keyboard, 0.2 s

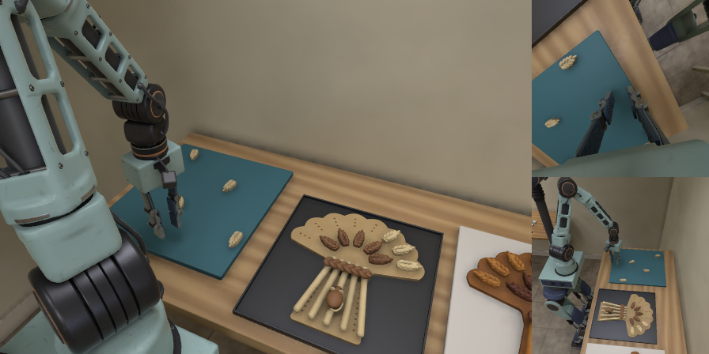R -213 587 622, 1 100 0, -67 1 -75, 30. Base. Camera 674, -1 60 80, 100 1 0

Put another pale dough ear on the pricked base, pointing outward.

> a53 f5 w24 q12 x1
